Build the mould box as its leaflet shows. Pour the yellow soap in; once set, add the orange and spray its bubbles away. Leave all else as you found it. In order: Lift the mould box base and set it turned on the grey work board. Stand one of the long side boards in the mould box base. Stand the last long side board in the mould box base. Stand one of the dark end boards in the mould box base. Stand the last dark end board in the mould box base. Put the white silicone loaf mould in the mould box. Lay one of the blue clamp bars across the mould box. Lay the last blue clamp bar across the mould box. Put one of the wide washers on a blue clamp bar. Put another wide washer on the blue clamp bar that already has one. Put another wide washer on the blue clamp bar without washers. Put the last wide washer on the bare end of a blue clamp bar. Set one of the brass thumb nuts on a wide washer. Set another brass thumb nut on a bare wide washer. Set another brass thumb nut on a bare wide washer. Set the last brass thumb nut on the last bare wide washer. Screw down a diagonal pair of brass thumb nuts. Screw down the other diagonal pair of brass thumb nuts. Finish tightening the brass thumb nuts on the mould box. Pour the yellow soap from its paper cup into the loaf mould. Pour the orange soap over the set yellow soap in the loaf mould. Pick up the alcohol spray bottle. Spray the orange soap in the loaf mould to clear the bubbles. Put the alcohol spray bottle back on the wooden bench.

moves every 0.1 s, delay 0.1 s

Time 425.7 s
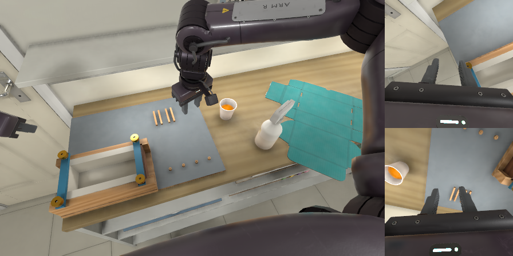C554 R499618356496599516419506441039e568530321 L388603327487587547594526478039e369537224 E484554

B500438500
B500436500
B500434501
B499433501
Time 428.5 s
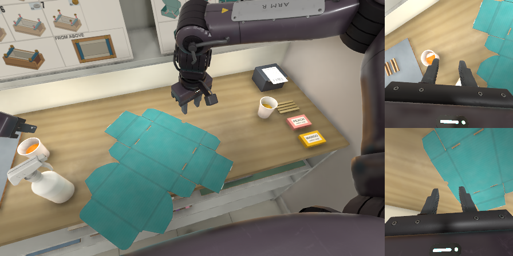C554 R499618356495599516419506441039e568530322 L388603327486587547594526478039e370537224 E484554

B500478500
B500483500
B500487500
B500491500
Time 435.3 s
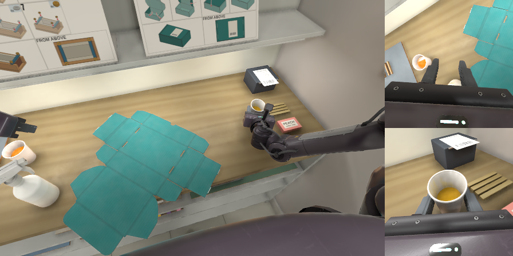C554 R570655390519534592598500480053e606572301 L388603327486587547594526478039e371537225 E484554

R500486499
R500482499
R500482499
R500483499
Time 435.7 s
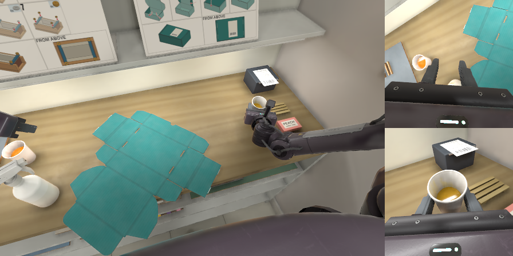C554 R570650389519535592598500480053e608570300 L388603327486587547594526478039e371537225 E484554

R500486499
R500492499
R500497499
hold
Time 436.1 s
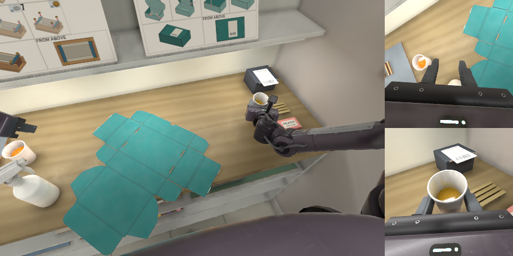C554 R570645390519535592598500480053e611568298 L388603327486587547594526478039e371537225 E484554

hold
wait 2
R492493496501498500500 L496499498500495500500
R483487494501497500500 L491499497500489500500
R473480492500496500500 L486500495499482500500
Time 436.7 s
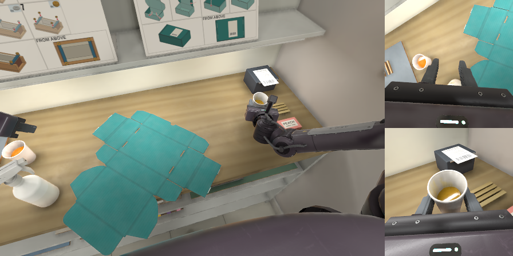C554 R569644389517534592598500481053e611567298 L387603327485587547595526481039e371537225 E484554

R466474490500495500500 L482500493499477500500
R461471488500493500500 L479499491500477500500
R460470487500493500500e498492504 L478499489501479500500
R460467487500493500500 L483499491501484501500
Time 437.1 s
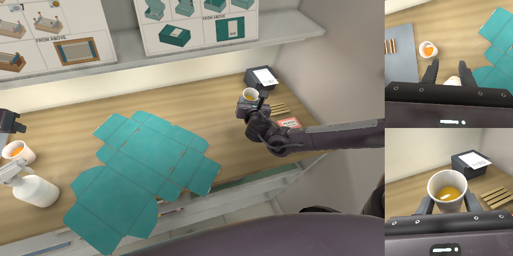C554 R554634385510534593599500489053e611566298 L379603325472588539596526511039e372535229 E484554

R460467487500492500500 L488499494500489501500
R460468487501492500500 L495499496500494500500
R461467486501492500500
R462466485500491501500
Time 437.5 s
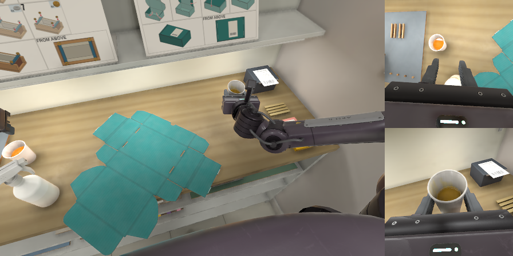C554 R537620380499534594600500501053e611563300 L374603323465587534592526528039e372535230 E484554

R463466483500491501500
R463466482500491500500
R463467482500491500500 L500499499
R464468481500491500500
